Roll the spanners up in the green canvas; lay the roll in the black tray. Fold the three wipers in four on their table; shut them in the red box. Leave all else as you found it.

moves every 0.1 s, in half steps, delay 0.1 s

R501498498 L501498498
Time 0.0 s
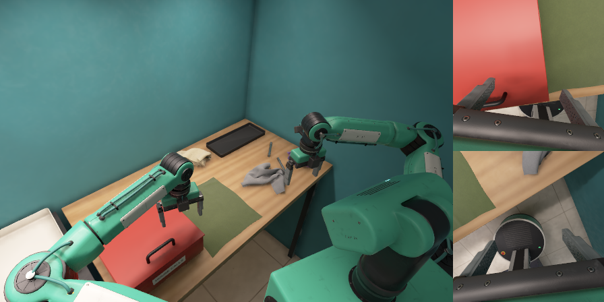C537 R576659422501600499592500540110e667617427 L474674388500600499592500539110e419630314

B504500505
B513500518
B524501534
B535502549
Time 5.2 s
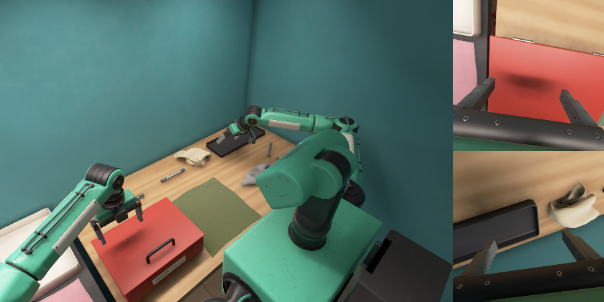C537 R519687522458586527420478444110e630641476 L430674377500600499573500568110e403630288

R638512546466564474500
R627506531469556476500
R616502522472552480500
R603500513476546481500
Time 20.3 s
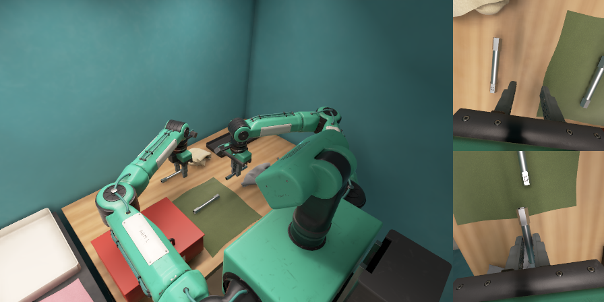C537 R519686453500600500431500573016e606633482 L461691465501600500569499428041e438639374

R453512437 L452526557
R452516434 L465532541502498501500
R449516432e416500499 L480536523502498501497
R448524430e415502496 L488546512
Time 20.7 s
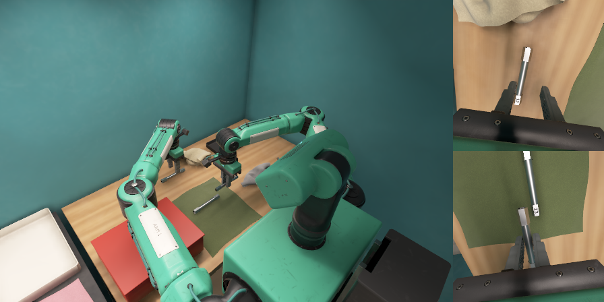C537 R508689440500600500431500573016e589633482 L453698474501600500570499428037e447642380

R450530433e420510494 L494552504
R459536447e433516492 L498546499
R470540461 L501532498500500500494
R483544476 L502516496
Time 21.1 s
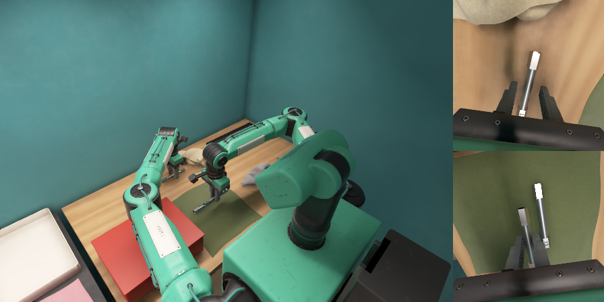C537 R499697429501600500431500573016e574636481 L452708475501600500570499428032e449648382

R491546487 L502502496499500502494
R496542494
R497532496 L502500496500500500494
R499516497
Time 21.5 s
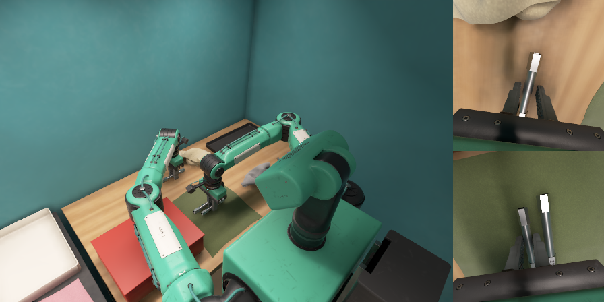C537 R498706428500600500431500573016e572640481 L452708475500600499570500428020e449648382

R502504496500500500510 L502500496501500498494
R501498498500500500508
hold
L502500496500500500500
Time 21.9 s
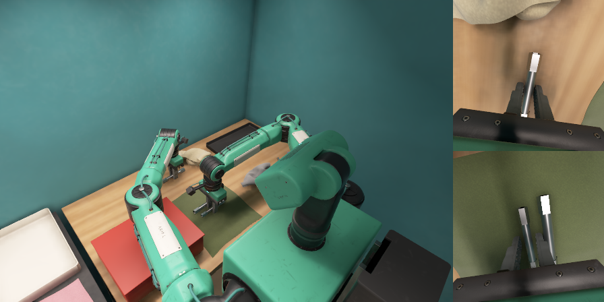C537 R497707428500600500431500573024e572641481 L452708475500600500570500428018e449648382

L502500496500500500494
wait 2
R500476496
R502454496
R503440499500496500500
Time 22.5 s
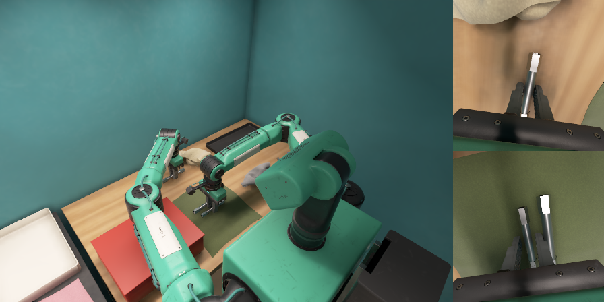C537 R498704427500600500431500573024e572639481 L452708476500600500570500429018e449648382

R508440506500492500503 L502496496
R525446521500488500500e538470505 L502480496
R543454539500484500500 L503458495
R562462555500480500500 L507442490
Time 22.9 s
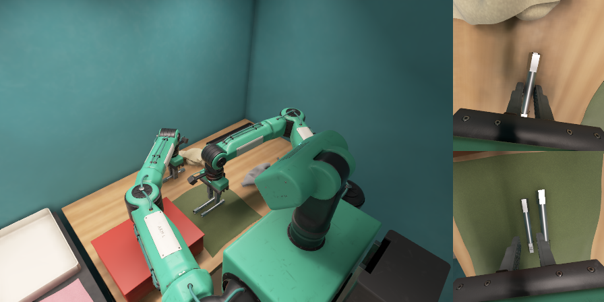C537 R501692431500600500427500568027e581633482 L452706476500600500570500428018e449646382

R575470566500480500503 L512442484
R579476570501480498500 L524450469
R576482568501480498500e607500495 L541460453501502498500e457478470
R569488563501478498500 L553470437
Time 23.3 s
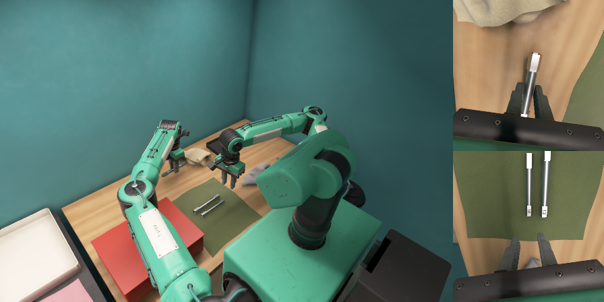C537 R517687445500600499417500556030e605633482 L456695471500600500570500428018e442640377

R568492558503476499500 L559476429500502500500
R568496558503474499500 L564484429
R569496559500474500500 L562492432e474496476
R571496559500474500500 L563498435e480498481
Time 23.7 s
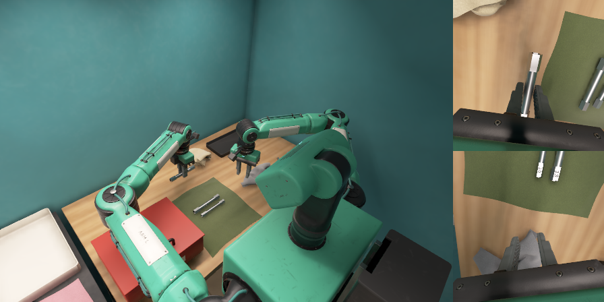C537 R532685458500600500408500540030e625636477 L469691457499600501569501427018e433638369

R572494558501474498500 L562500437e484500483
R571494555501472498500 L561502439
R571496555501472498500 L559506438
R570498557501472498500e563504466 L562506437
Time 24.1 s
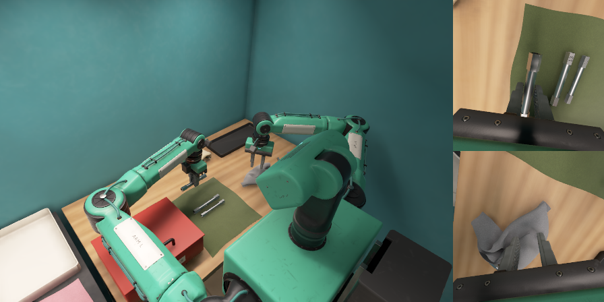C537 R548685471500600499402500520030e641639470 L482692444500600501569501427018e429639365

R567498553502474501500 L561508439
R567496553502474501500 L558510441
R566498552501474498500 L554514444
R562508551501476498500 L552524448
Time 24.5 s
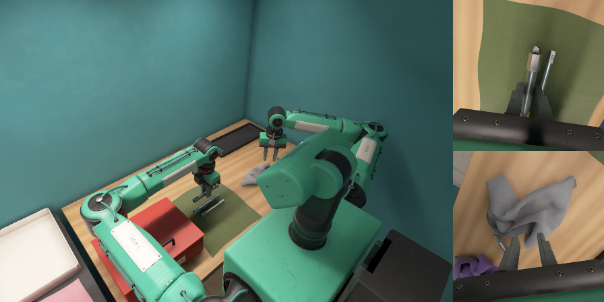C537 R561685482499600500400499503030e651640464 L493693432500600501569501428018e428639364

R559520547501480498503 L549534450e504518506
R553532542501484498500 L536542462e504518506
R543538535500488500500 L520548478
R531532527502490501500 L505544489
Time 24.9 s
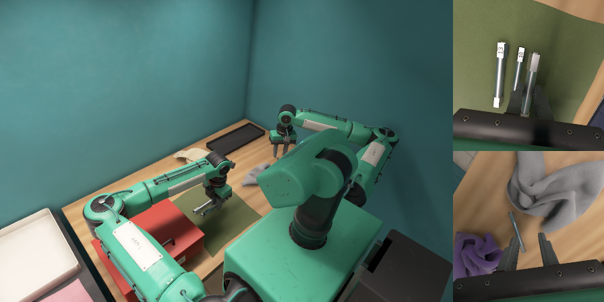C537 R575690493500600499401500486033e660643457 L503702422500600500569500427018e429645365

R522520518 L499530497
R513510506501498498500 L495514502
L490504506
L487498509
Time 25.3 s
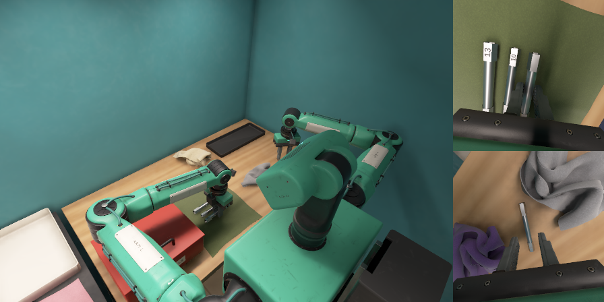C537 R579695497500600500402500482033e662643456 L503708422500600500569500427018e429647365

L488498510500500500510
L493498505500500500507
hold
hold
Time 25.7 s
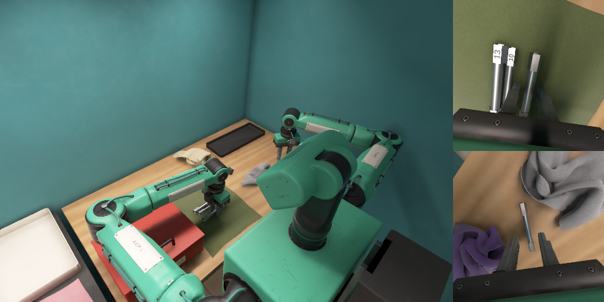C537 R579695497500600500402500483033e662643456 L501708424500600500569500427025e429647365

hold
hold
R500508496 L501476498
R502518496500498500500 L499452497
R502530496 L496434500
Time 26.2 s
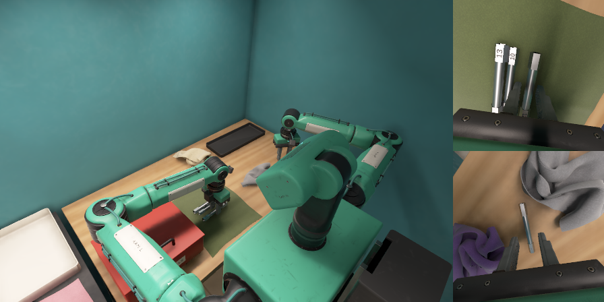C537 R579697497501600500402501482033e662643456 L501703424500600500569500427025e428645365

R503540495502498501500 L485428504
R503540495 L459432516e487464485
R502532496500498500500 L432440525e484464479
R502524496 L413452531
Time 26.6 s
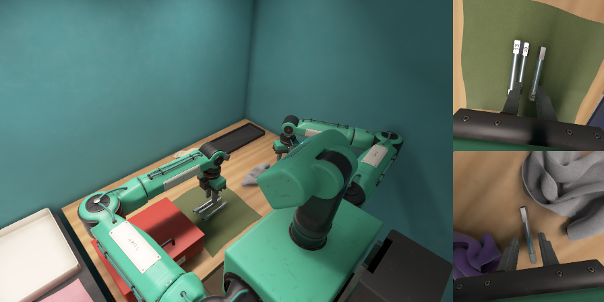C537 R579705496500600500402500481033e662643455 L492689428500600500569500427025e426637362

R499516497500500500494 L407466530500500500503
R501506498 L409478522
R502500496502500501494 L412484517502500501503
R502498496 L411488510
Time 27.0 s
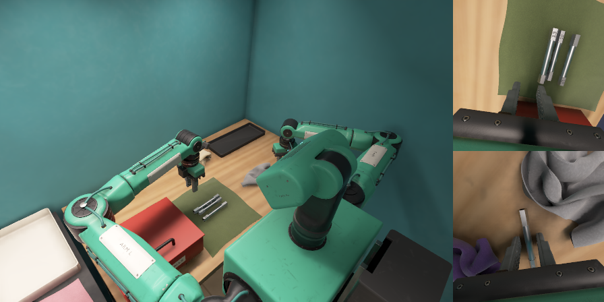C537 R580708496500600500402500481020e662644455 L473684434500600500569500427031e422635356

R499498497500500500494 L408490506e482494473
R499498497 L412494502500500500500
R499498497500500500495 L422496500500500500503
L441498498
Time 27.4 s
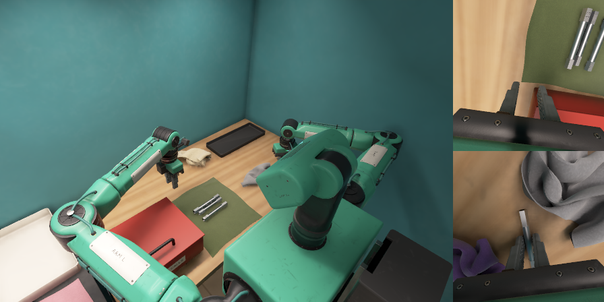C537 R579708496500600500402500481014e662643455 L454682436501600500569499427034e417635350

L460496496
L479498497
R501498498500500500496
R501498498500500500504
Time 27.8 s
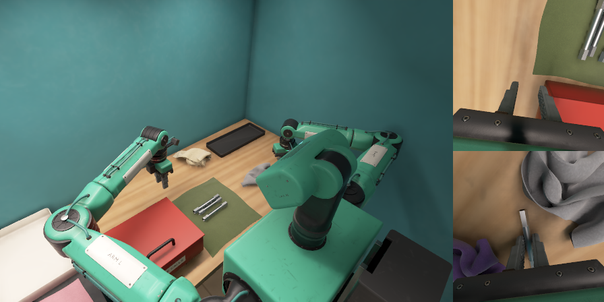C537 R579708496500600500402500481013e662643455 L449682436501600500569500427034e416635348

hold
R499494497 L499498497
R499476497
R499454497
R495434496
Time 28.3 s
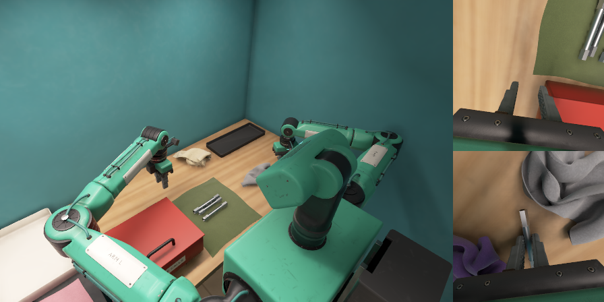C537 R579703496500600500402500481013e662643455 L449682436500600500569500427034e416635348

R490426493500504500500
R477436484500512500500
R460448472500520500500
R442456456500524500500
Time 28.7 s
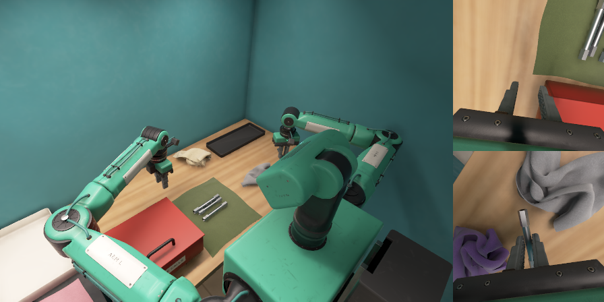C537 R574690493500600500401500489013e660642457 L449682436500600500569500427034e416635348

R425462443500524500500
R419470438500524500500e441484542
R416478434500524500500e434478543
R422488437500524500500
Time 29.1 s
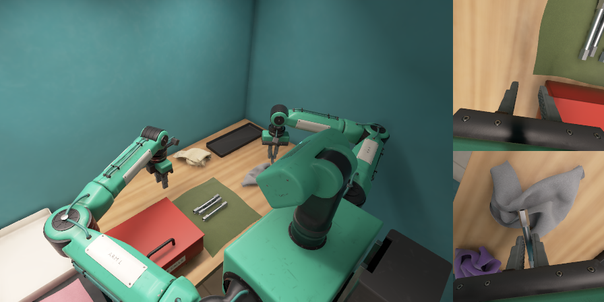C537 R558684481500600500400500507013e648639466 L449682436500600500569500427034e416635348

R427494440499526502500
R431498441499528502500
R430500443499528502500
R428502442500528500500
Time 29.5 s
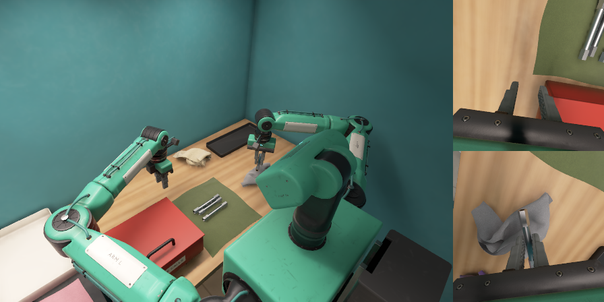C537 R542684469500600500404500527013e634637474 L449682436500600500569500427034e416635348

R429502441500528500500e421486530
R429504441499528502500e416486526
R431504441499528502500e412488521
R431504441500528500500
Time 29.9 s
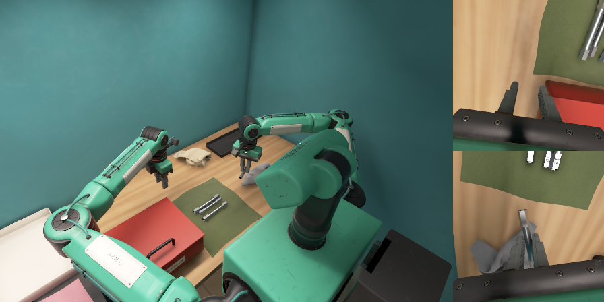C537 R527685457500600500412500547013e616634480 L449682436500600500569500427034e416635348

R431506441500528500500
R432508440499528502500
R433508441499526502500
R432512438500520500500e402496501
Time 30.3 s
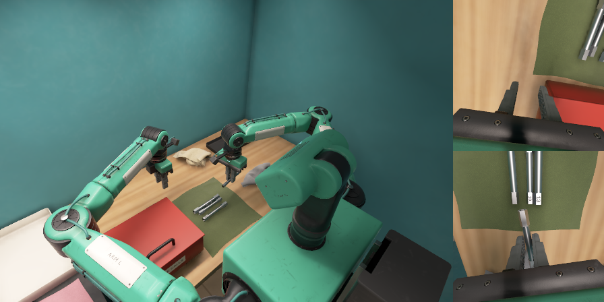C537 R512687445500600500423500564013e596633482 L449682436500600500569500427034e416635348

R427518435502516501500e394498495
R429526436501512503500e402508492
R437536442499510502500e412514488
R461542461499506502500
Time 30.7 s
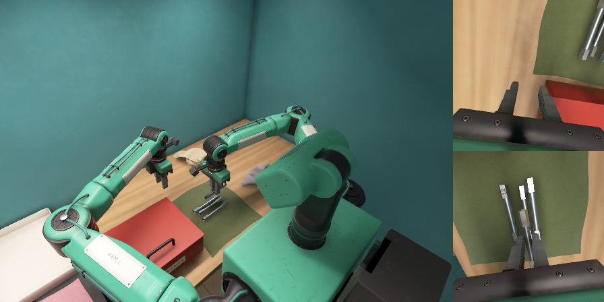C537 R497693432500600500430500571013e575634481 L449682436500600500569500427034e416635348

R484544483500504500500
R498540495
R501532498
R503518499
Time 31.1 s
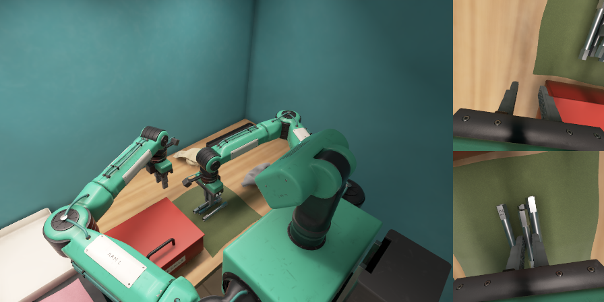C537 R494702430500600500431500573013e571638480 L449682436500600500569500427034e416635348

R501506498500500500490
R501498498
R501498498500500500513
hold
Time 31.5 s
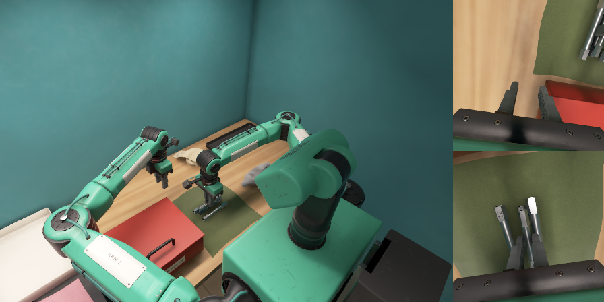C537 R494703430500600500431501573023e571639480 L449682436500600500569500427034e416635348

hold
hold
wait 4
R503498499
hold
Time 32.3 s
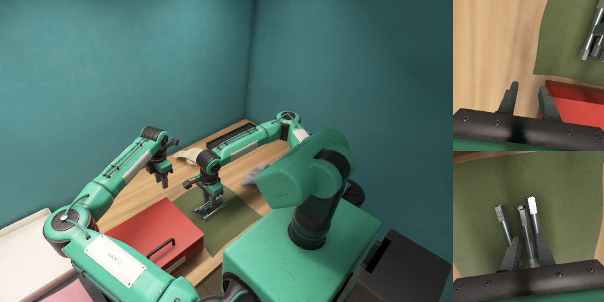C537 R494703430500600500431501573026e572639480 L449682436501600500569500427034e416635348

hold
hold
R501482498
R503466499
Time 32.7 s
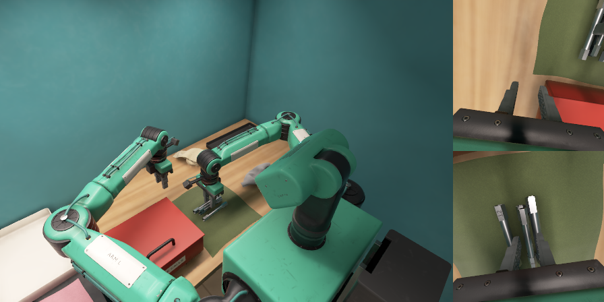C537 R495701431500600500431501573026e572638480 L449682436501600500569500427034e416635348

R504460502
R504466506500500500504 L504498497
R505478522 L512504499
R505490540 L522512500
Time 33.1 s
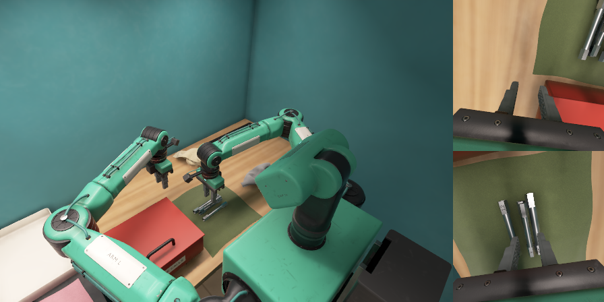C537 R495695433500600500431500573030e574635481 L450683436501600500569500427034e417635348

R506498556 L535522502
R504500564502500501505e535496506 L542530501
R500498567 L542536501
R496498563 L536538500
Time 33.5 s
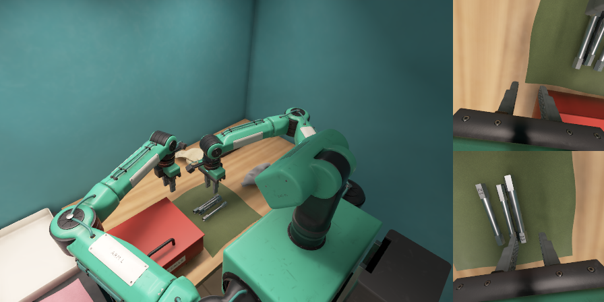C537 R496695447500600500431500573035e581635482 L458689436500600500569500427034e418639351

R490506557 L528540498e507516512
R484516550 L523544498
R482530545 L520546501
R482540536 L516548499
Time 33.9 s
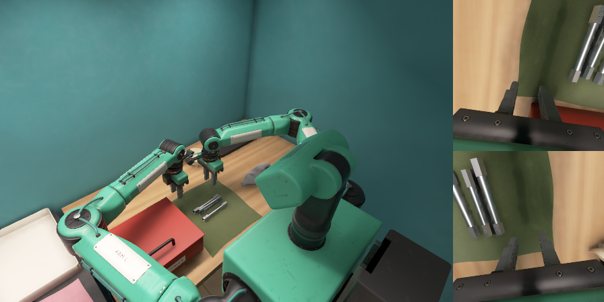C537 R493698458500600500431500573035e582638482 L463699436500600500569500427034e419643353

R489542522 L508546497
R496538505 L502538496
R499528497 L501528498
R502520496 L501518498
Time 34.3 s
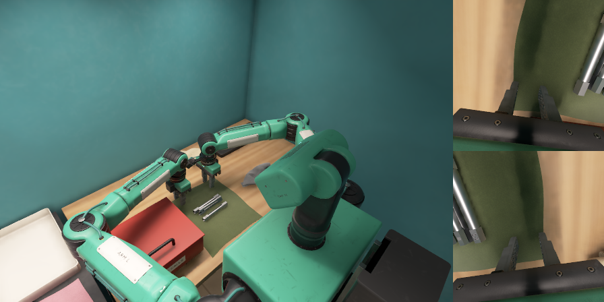C537 R492707461500600500431500573035e581642482 L464708436501600500569499427034e420648354

R501510498 L501510498
hold
hold
hold
R502502496500500500496 L502504496500500500497
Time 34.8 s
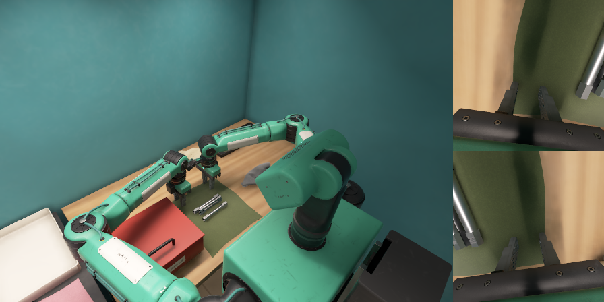C537 R492708461500600500431500573035e581643482 L464708436500600500569500427034e420648354

R504502495 L504504493500500500494
R505502494500500500494 L506504492500500500494
R505502494 L505504494500500500494
R505502494500500500494 L504504493
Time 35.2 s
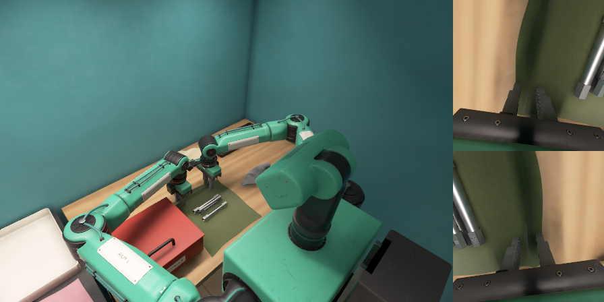C537 R492708461500600500431500573026e582643482 L465708436500600501569500427022e420648354

R505502494 L504504491498500499494
R505502494500500500495 L506502492
R506502492 L506502492500500500494
R506502492501500498495
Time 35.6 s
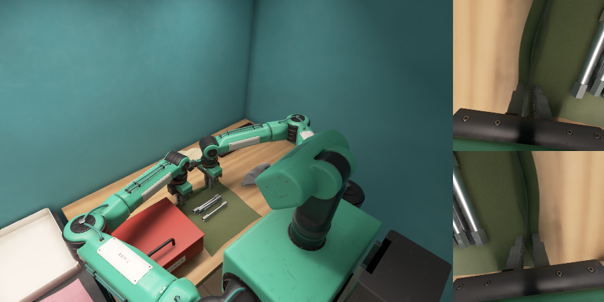C537 R493708460499600500431499573015e582643482 L466708435500600500569500427010e420648353

R505502494 L504502491500500500497
R505502494500500500497 L504502491
R505502494e502498501 L504502493498500499497
R504502495e497498501 L503502495
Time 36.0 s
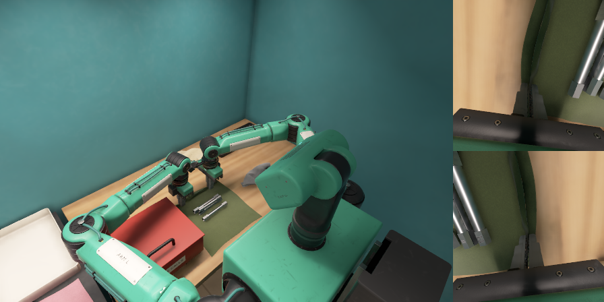C537 R494708459499600500431499573004e583642482 L466708434500600500569500427002e419648353

Re498498499 L502502496500500500505
hold
R504502497498500499497 L500502496500500500497
hold
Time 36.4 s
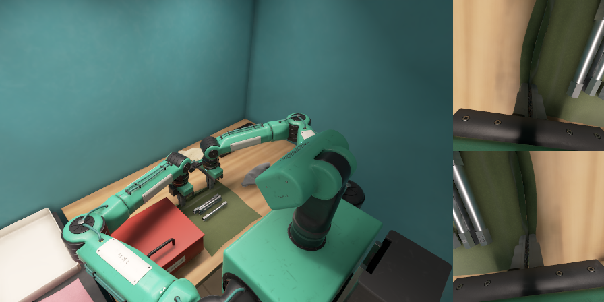C537 R494708458499600500431500572002e583642482 L467708434500600500569500427002e419648353

hold
hold
hold
R501502498501502498504 L500502496498500499504
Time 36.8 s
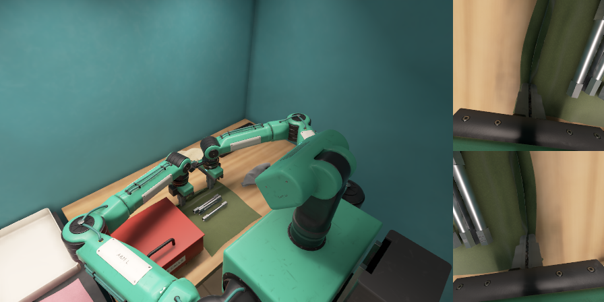C537 R494708458499600500431500572002e583642482 L467708434500600501569501427002e419648353

hold
hold
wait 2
R504492497 L502492496
R504480495500500500500 L503482495500500500500
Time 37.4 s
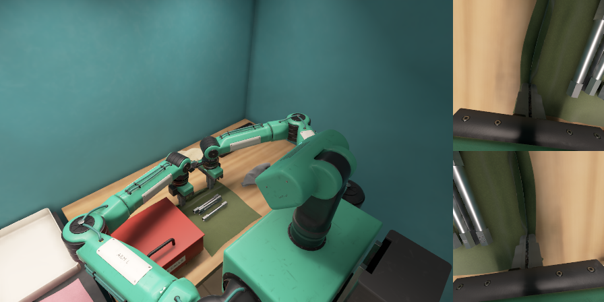C537 R494708458500600500432500573002e583642482 L467708434500600500569500427002e419648353

R505468494502500501500 L506468492502500501500
R507460490503500504500 L510460489504500502500e498474499
R512458484506500505500 L512458484506500505500
R516460481507500508500 L517460479507500508500
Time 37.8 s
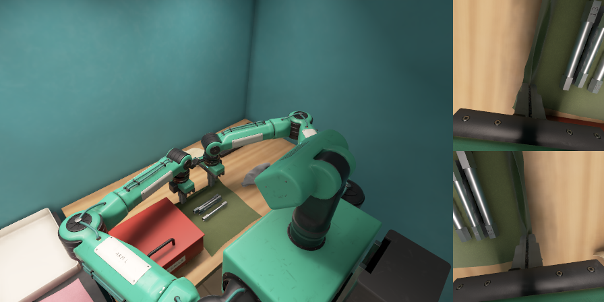C537 R496700457498600502432497573002e585638482 L468701432498600502569503427002e418643352

R520466477509500509500 L520464478509500509500
R522470477509500509500 L522470477509500509500
R524474474511500510500 L524474474511500510500
R526478470511500510500 L526478470511500510500
